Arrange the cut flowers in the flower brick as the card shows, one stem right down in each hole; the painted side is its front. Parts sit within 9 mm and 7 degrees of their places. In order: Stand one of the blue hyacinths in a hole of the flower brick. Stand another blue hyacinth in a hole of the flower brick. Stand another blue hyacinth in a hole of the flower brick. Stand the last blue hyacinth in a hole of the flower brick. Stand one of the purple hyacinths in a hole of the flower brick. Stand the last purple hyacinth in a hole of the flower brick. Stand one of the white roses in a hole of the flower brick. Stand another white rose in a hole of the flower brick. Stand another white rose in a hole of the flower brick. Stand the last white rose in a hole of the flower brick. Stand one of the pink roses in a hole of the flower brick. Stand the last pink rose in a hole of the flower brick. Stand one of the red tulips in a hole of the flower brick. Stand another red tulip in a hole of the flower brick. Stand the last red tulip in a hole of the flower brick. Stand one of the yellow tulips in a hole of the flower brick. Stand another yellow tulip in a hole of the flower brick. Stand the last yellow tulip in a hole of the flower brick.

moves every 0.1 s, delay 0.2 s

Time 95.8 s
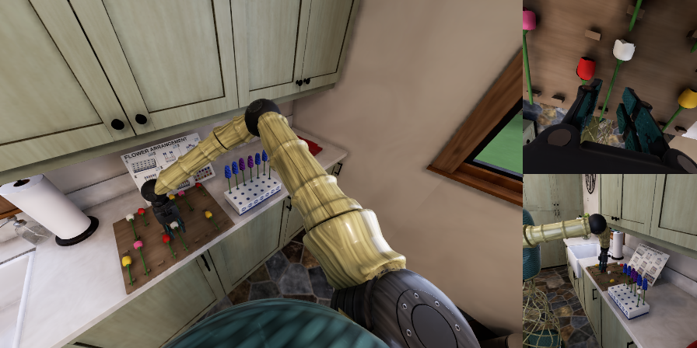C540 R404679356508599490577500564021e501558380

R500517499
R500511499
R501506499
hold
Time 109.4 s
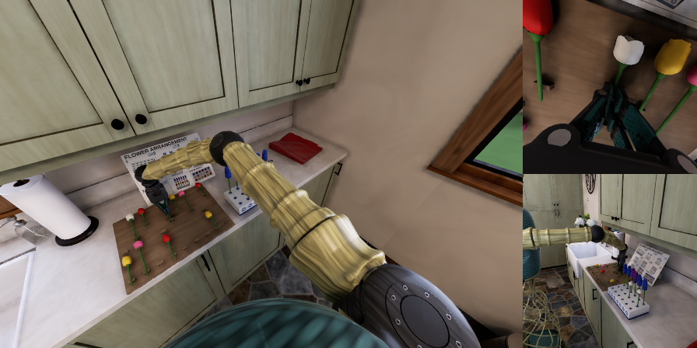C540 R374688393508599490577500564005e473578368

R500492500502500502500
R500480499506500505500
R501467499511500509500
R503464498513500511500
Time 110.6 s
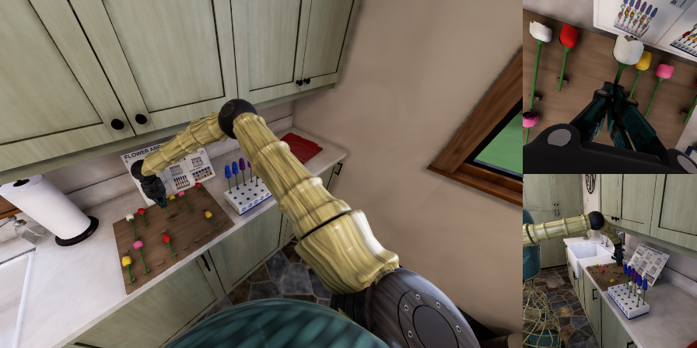C540 R375672391490599511577500564005e484553371

R537488503510500508500
R545485504512500510500
R547485502513500511500
R544486501512500510500e520454487
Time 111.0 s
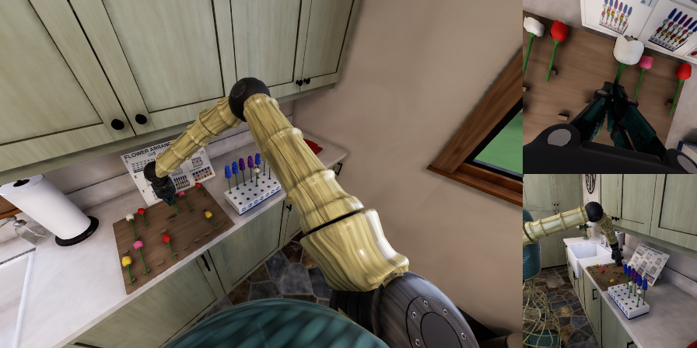C540 R390667393478594526577500564005e496536371

R541489500510500508500e525471495
R540491501510500507500e541492510
R542492502511500508500e557508521
R544491502512500510500e564517523
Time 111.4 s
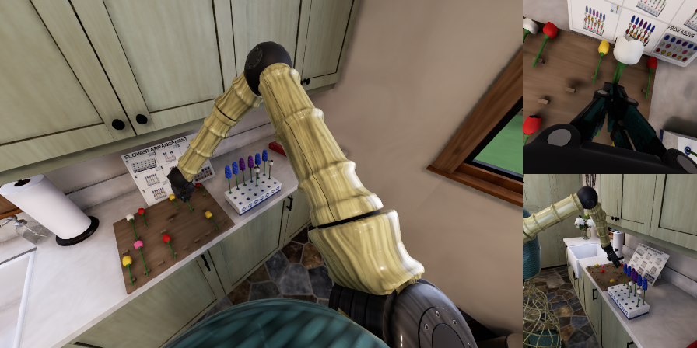C540 R409662394466584541577500564005e510523370

R546490501513500511500
R548490500514500511500
R549490501514500511500
R550492502514501511500
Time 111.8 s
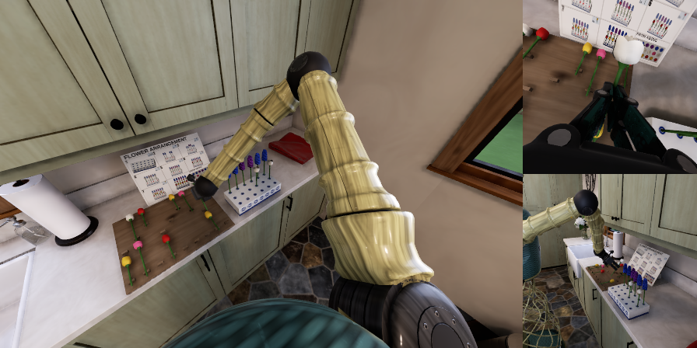C540 R429657394453569555576500564005e539531379

R551494504513501511500e568533505
R551494506513500511500e570533500
R551495509513500510500e570534495
R551496513513501510500e568533490
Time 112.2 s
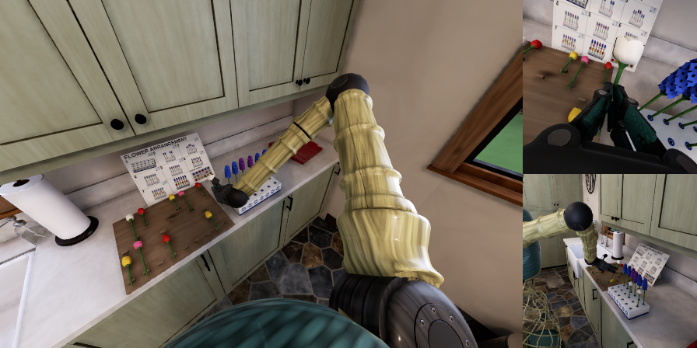C540 R454653395443546568577501564005e570544381

R547498521511501509500
R543500528510500507500
R538502535509500506500
R532504538508500506500
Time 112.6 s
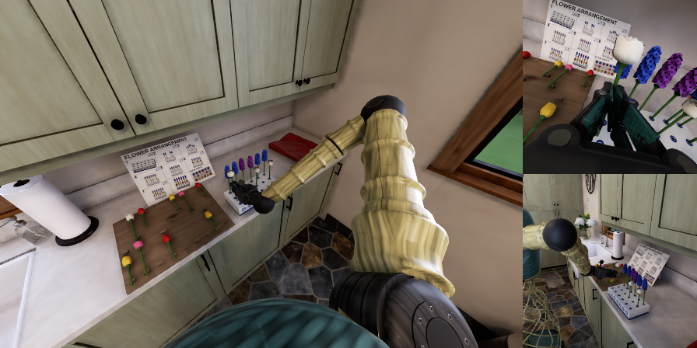C540 R471652403439530573577501564005e597557375

R524505536507500505500
R518504531507500505500e514514494
R512503522505501504500
R507501513503501502500
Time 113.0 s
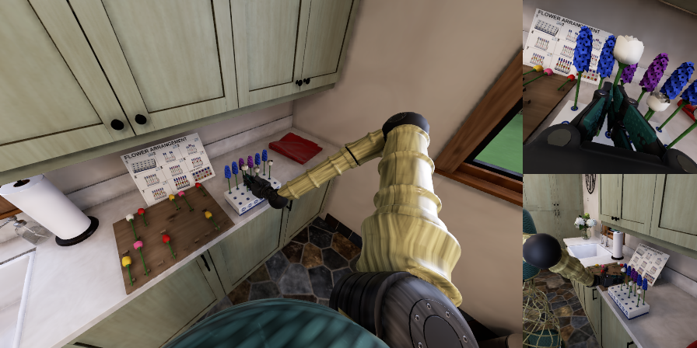C540 R483654420436515576576500564005e610565370

R502500505
hold
hold
hold
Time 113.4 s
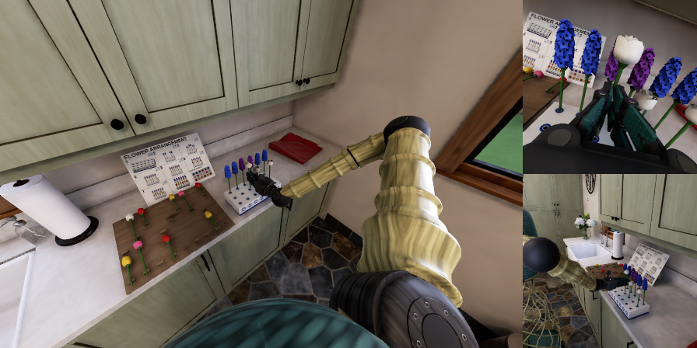C540 R485654422437513576577500564005e611566370

hold
R499499499
R498499499
hold
hold
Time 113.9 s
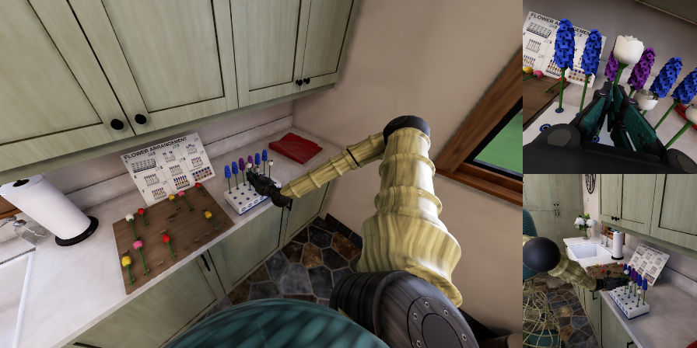C540 R484654422437513576577500564005e610566370

hold
R500503500
R500508500
R500512500
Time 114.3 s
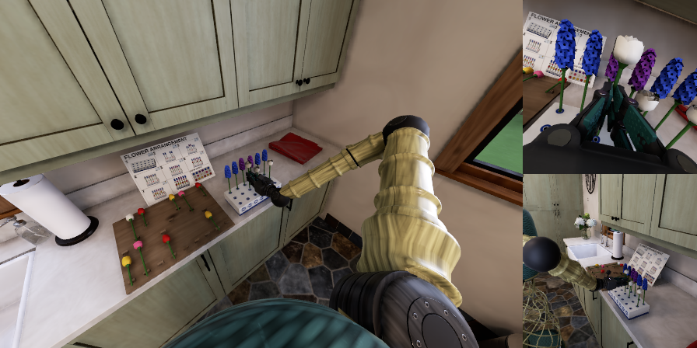C540 R484655422437513576577500564005e610566370

R499514500
R499519499
R500522499
R500522499
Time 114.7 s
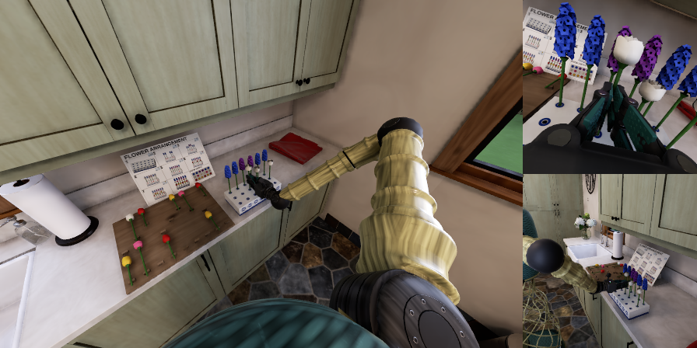C540 R484661422437513576577500564005e607569372

R500518499
R500509500
R499502499
hold
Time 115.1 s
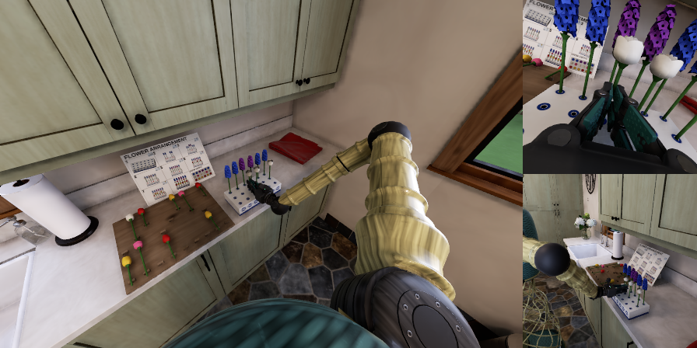C540 R484669422437513576577500564005e603573375

hold
R499500500500500500520
hold
hold
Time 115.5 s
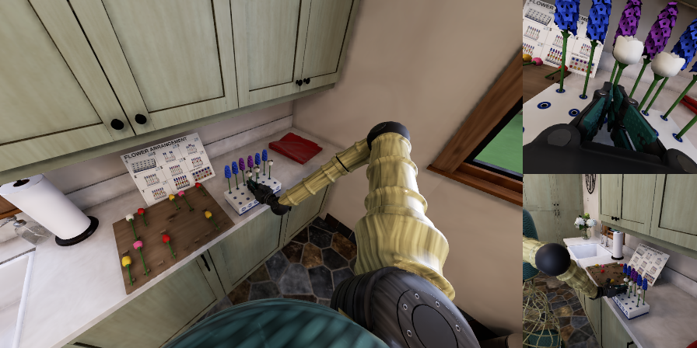C540 R484669422437513576577500564014e603573375

hold
R500499498
R504499494
R508499487
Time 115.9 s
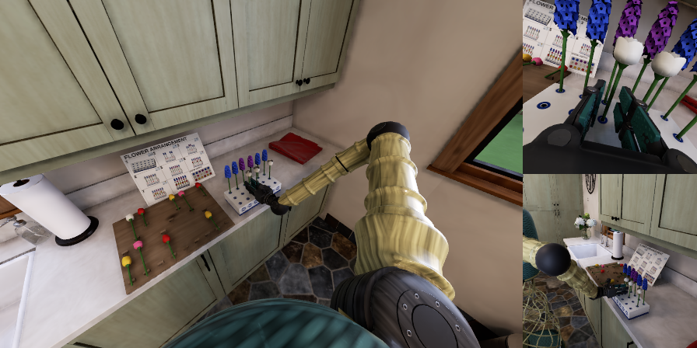C540 R484669422437513576577500564026e603573375

R508499474
R504499463499500499500
R489499459497500498500
R471498460496500497503
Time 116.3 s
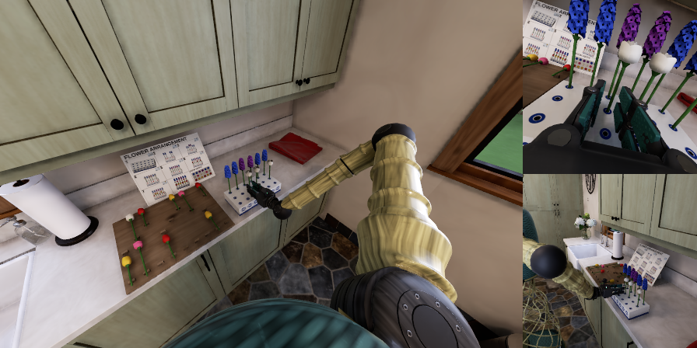C540 R487669412437514576577500564026e607574372

R458498466495500495500e456492521
R454499473493500493504e447486522
R451499478491500493500
R450500481490500492505
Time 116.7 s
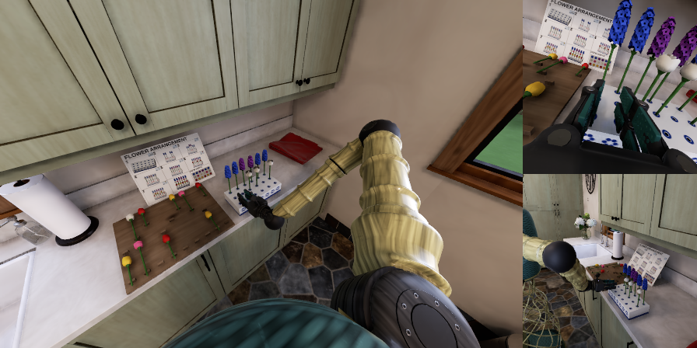C540 R472668397438524575577500564034e591571380

R448500485489500491500
R447500487488500490500
R448501488488500490500e438474506
R450501488488500490500e438473502
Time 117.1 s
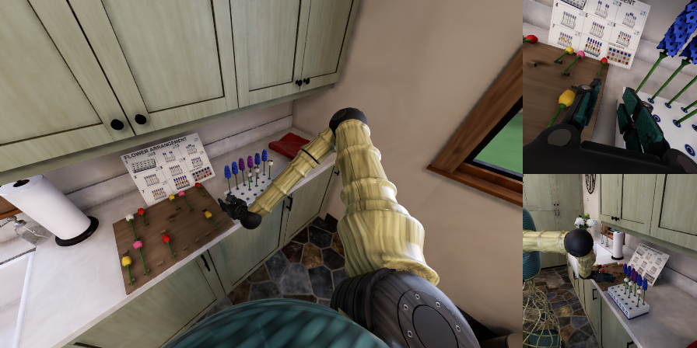C540 R450669390443544569577500564039e565563386

R451501489488500490500e440473498
R452502489488500490503e442474495
R453502489488500490503e443475491
R452502490487500490500e444475488
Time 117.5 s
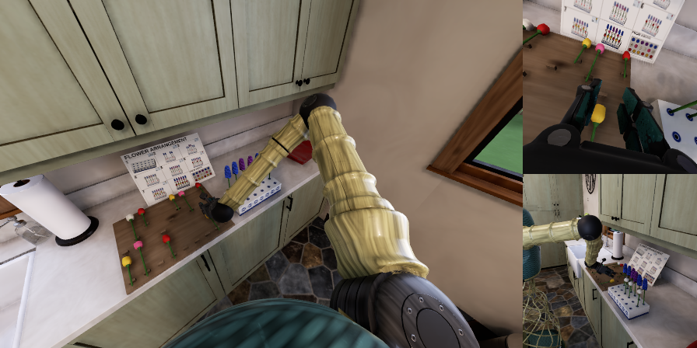C540 R428670385451563560577500564041e539553386

R453503490487500490500e444476485
R453502490487500490500
R453502490487500489500
R452502490487500489500
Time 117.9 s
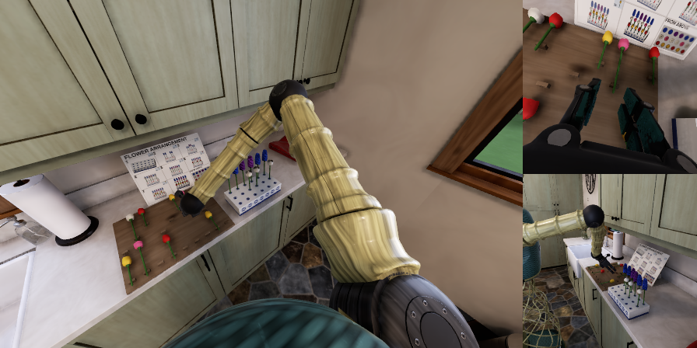C540 R407672381462580546577500564042e514543380

R452502490487500490500
R453503490488500490500e458511486
R454503490488500490500e465524492
R454504490487500490500
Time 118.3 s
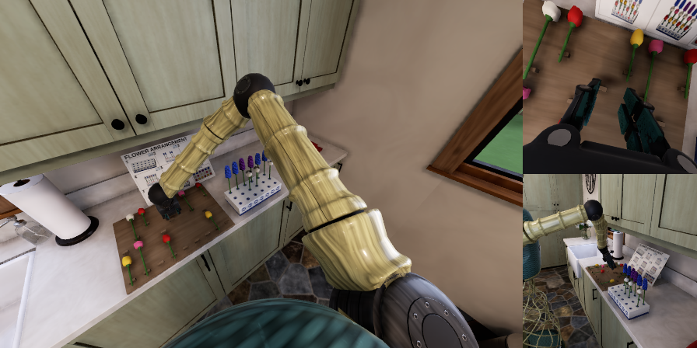C540 R386673377476592530577499564042e491541371

R453503491487500490500
R453504490487500490500
R453503489488500490500
R453503489488500490500
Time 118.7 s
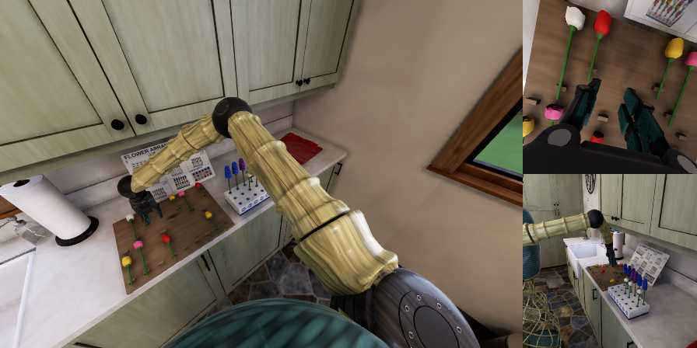C540 R366674372491599511577500564042e476558367

R457503491489500491500
R463503492491500493500
R473502494494500495500
R484501497497500497500
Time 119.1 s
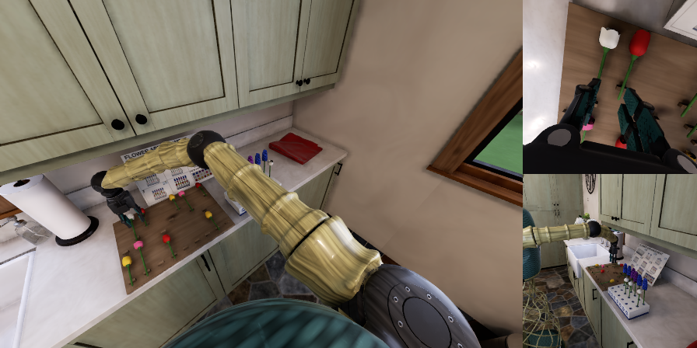C540 R346676368507599492577500564042e456577354

R494500499
hold
hold
R500500500500500500500
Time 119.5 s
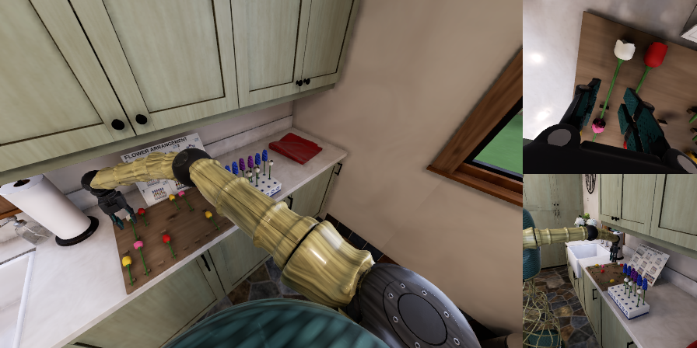C540 R343676367508599490577500564042e450582349

R499500500
hold
R500501500500500500481
R501507500
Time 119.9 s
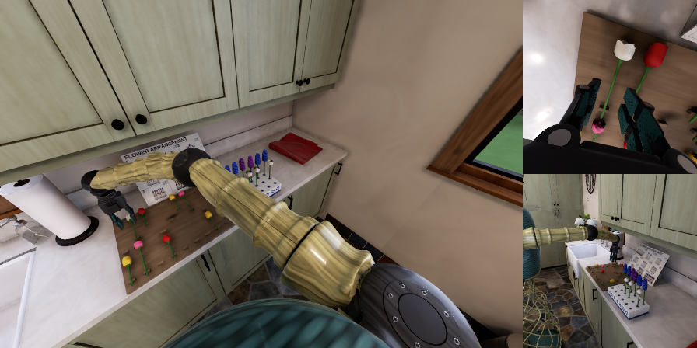C540 R343676367509599490577500564042e450582349

R501514500
R500520500
R500522500
R501518500
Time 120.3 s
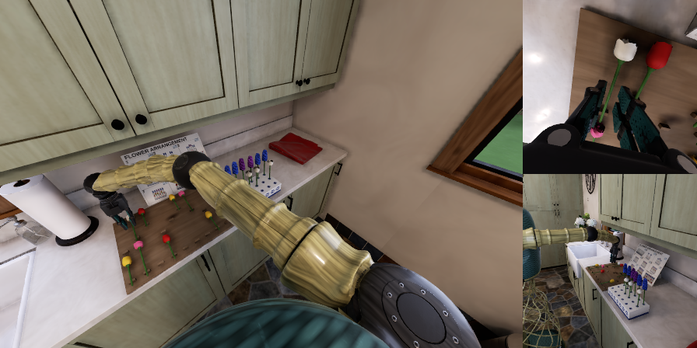C540 R343682367509599490577500564023e449586348

R501512500
R501506500
hold
hold
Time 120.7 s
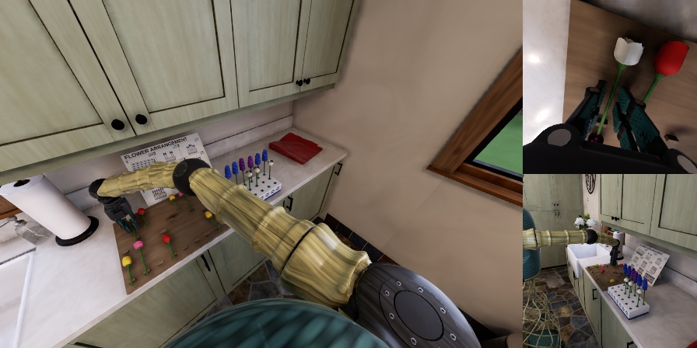C540 R343688367509599490577500564023e449590347

R500499500500500500477
hold
hold
hold
hold
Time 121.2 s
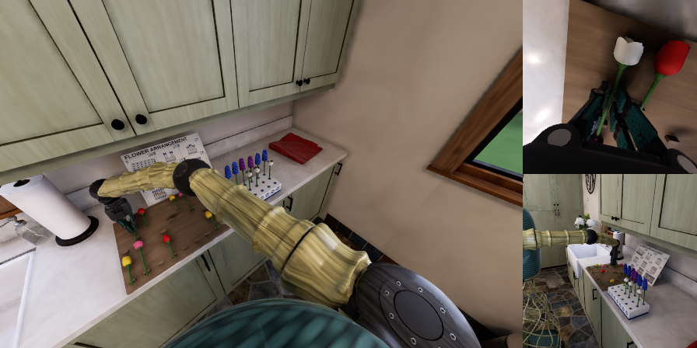C540 R343688367509599490577500564005e449590347

R500497500501500501500
R500492500502500502500
R500480500506500505500
R501469498511500509500
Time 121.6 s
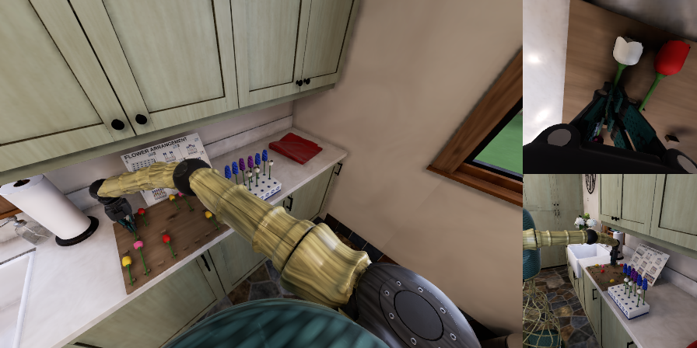C540 R343687367508599491577500564005e450588348

R503464497513500511500
R504469496511500510500
R502483497506500506500
R500495499
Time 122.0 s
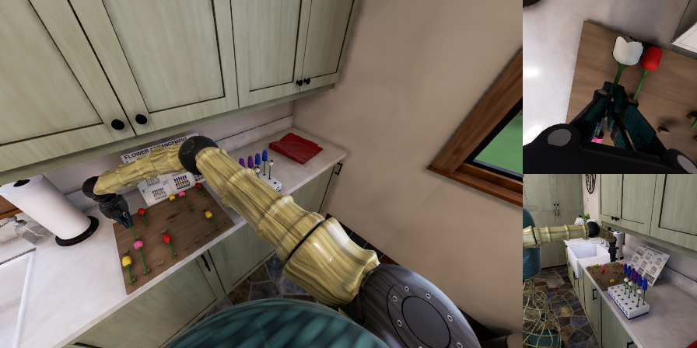C540 R343674367494600507577500564005e458567356

hold
hold
hold
hold
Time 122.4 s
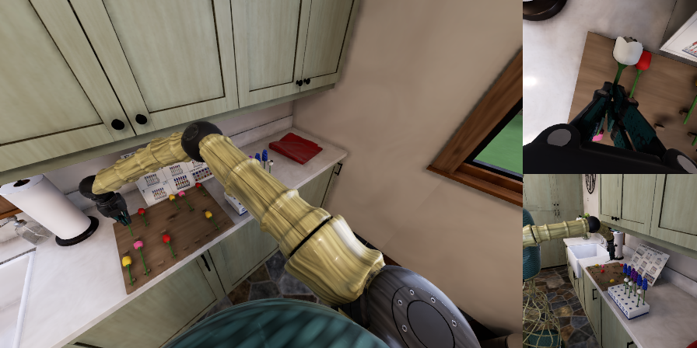C540 R344672366491599510577500564005e460565356

R500500500
hold
R501500500
hold
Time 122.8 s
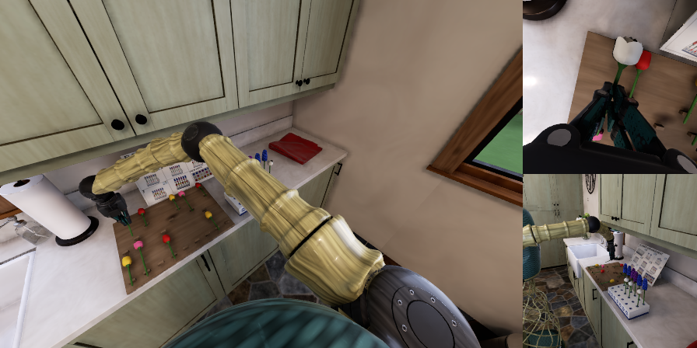C540 R344672366491599510577500564005e459565356

hold
hold
R506498502502500501500
R515496505504500503500
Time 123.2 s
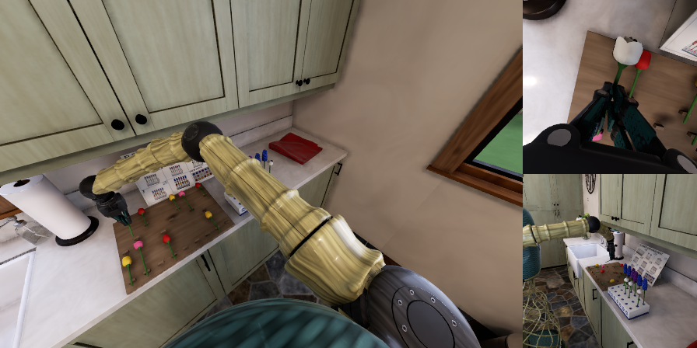C540 R344671366491599510577500564005e459565356

R527491510507500506500e523467512
R538488513509500508500
R546486515510500509500
R549486515511500509500
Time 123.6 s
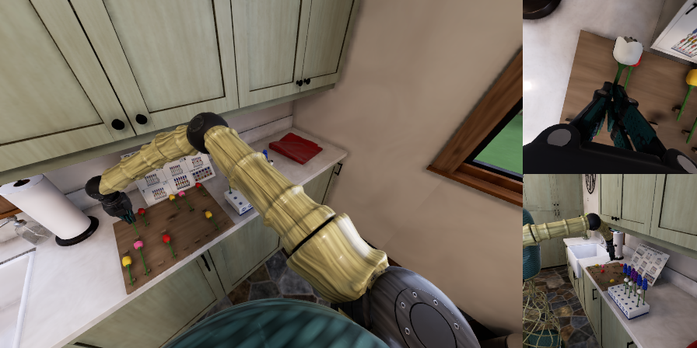C540 R353669369485597519577500564005e469552361

R549486515511500509500
R550488514511500509500
R551489514512500508500e536471507
R551489514512500509500
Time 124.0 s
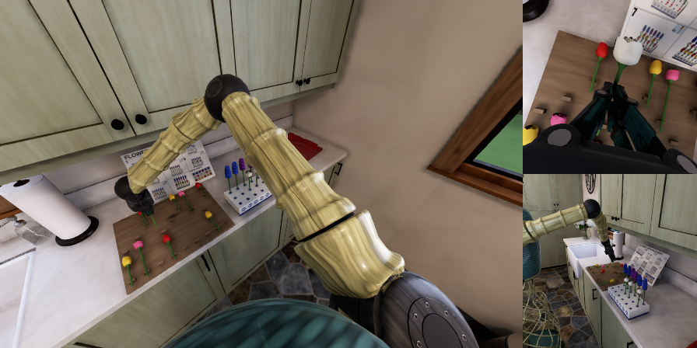C540 R374663376470589534577501564005e484531363

R550490514511500509500
R551491514511500509500
R551491514512501510500
R550492513513501510500
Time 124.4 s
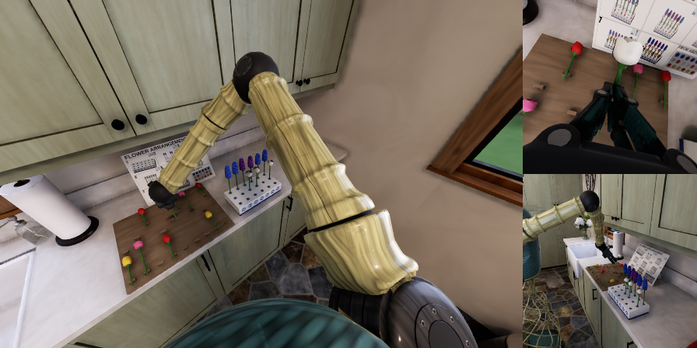C540 R399658383457575550576500565005e506528371

R551493513513500510500
R551494513512500510500e558519516
R551495513512500510500
R552495513513501509500
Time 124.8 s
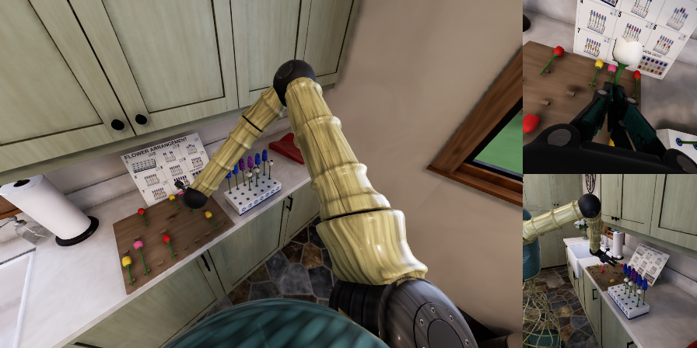C540 R419655388448560561576501564005e532535380

R552497514513501509500
R551499515512500509500e559528504
R550502519512500510500e557528501
R547502522512501510500
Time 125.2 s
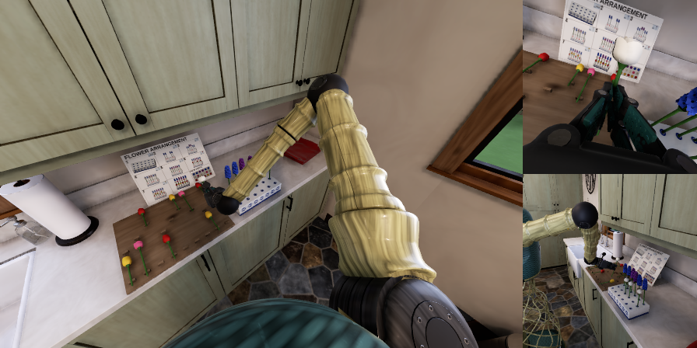C540 R441653393441541570577500564005e558545383

R541503523512501509500
R534504523511501507500
R524504518508500505500
R514503512505500503500
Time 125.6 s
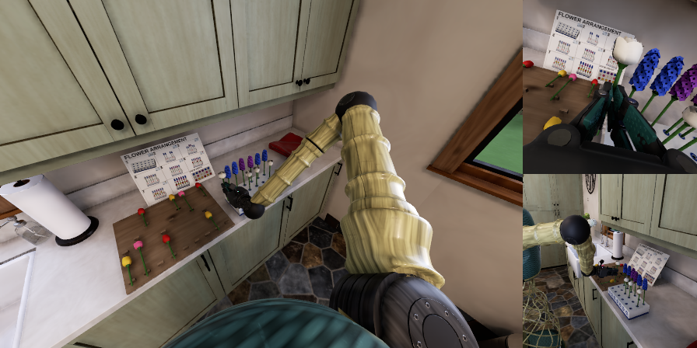C540 R460653401437520575577501564005e579557382

R506501506
hold
hold
hold
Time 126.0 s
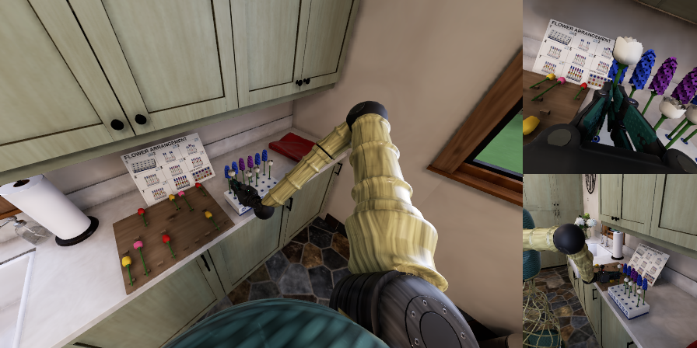C540 R466654406436513576576500565005e583559381

hold
R499501501
hold
hold
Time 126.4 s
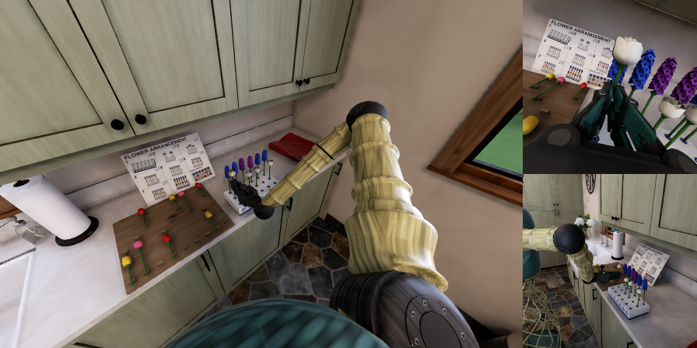C540 R465654406436513576577500564005e583559381

hold
R500503498
R500507498
R499512499
R499515499e490509504
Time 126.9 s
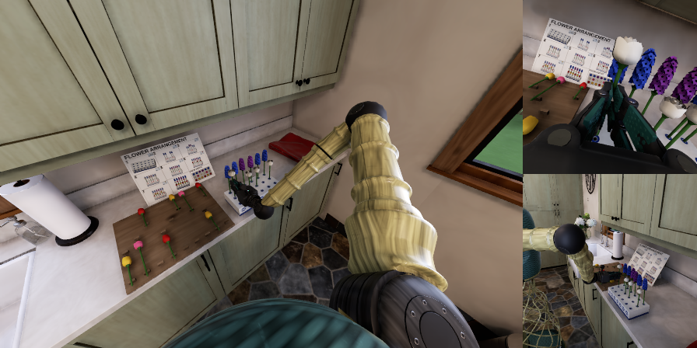C540 R465656406436513576577500564005e582561382

R500519499e487510505
R500522500e489514505
R500521500
R500517499
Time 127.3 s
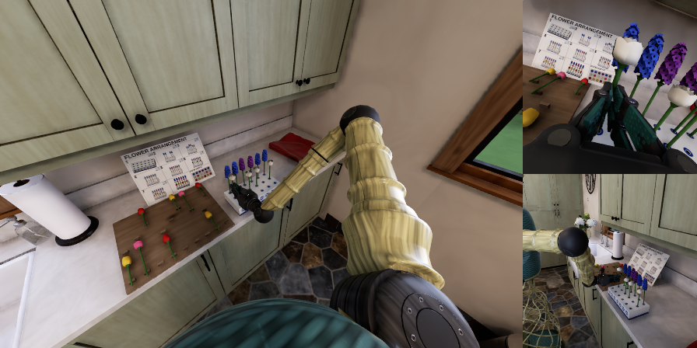C540 R465663406436513576577500564005e578566384

R500509499
hold
hold
hold
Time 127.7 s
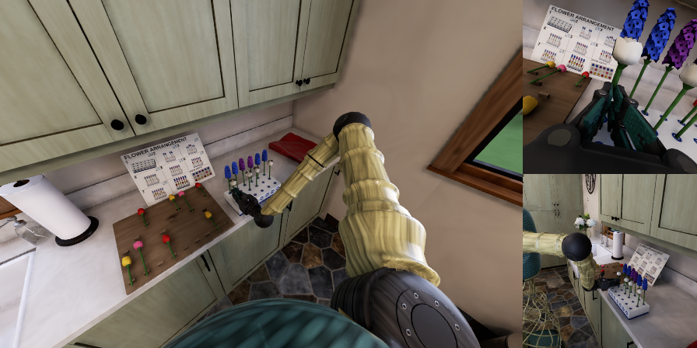C540 R465669406436513576577500564005e576569384

hold
R499500500500500500520
hold
hold
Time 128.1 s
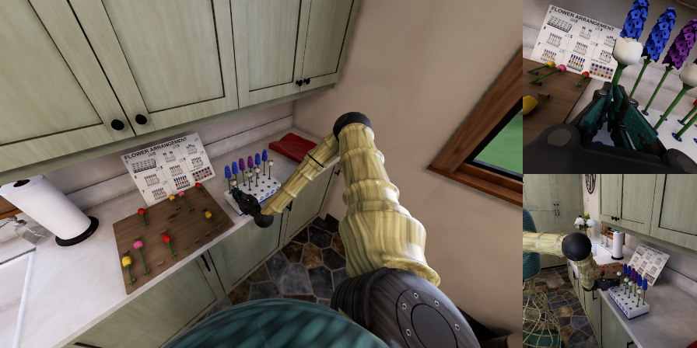C540 R465669406436513576577500564010e576569384

hold
R502500496
R506500491
R510499481498500499500
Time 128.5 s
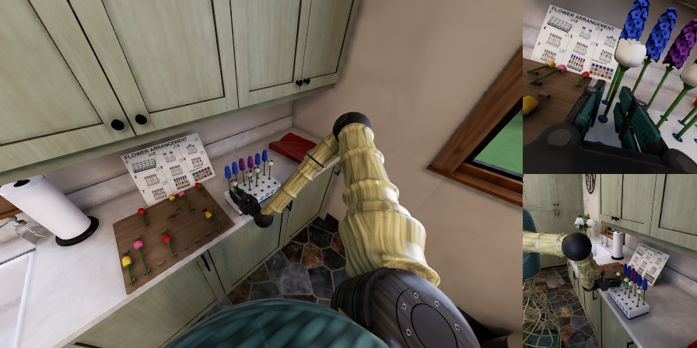C540 R466669405436513576577500564026e576569384

R512498468495500496500
R505498459492500493500e500486499
R492497458489500490500
R479497461486500488505
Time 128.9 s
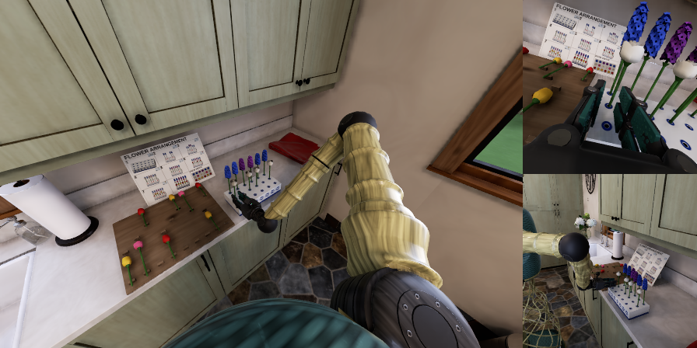C540 R469669393437522575577500564026e579567383

R469497465485500488500
R464497467485501488509e448471504
R460497469486501488500e440469502
R457497470485500488505e438467497
